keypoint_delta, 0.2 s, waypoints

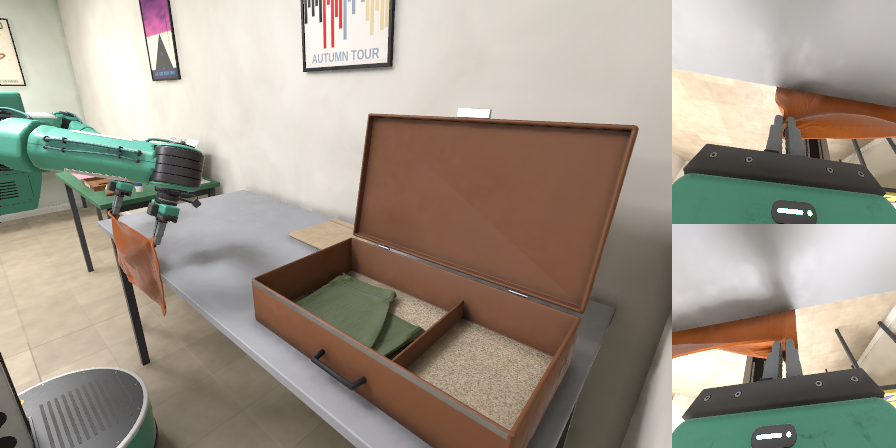R -573 440 1057, -29 91 -29, 71 0 -70, 6. L -872 437 1353, -29 92 -28, 71 0 -71, 6. Base. Camera 1345, 0 35 94, 100 1 0

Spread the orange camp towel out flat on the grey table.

R515515515501502507508502501 L516515516507503499501503506 B500500500
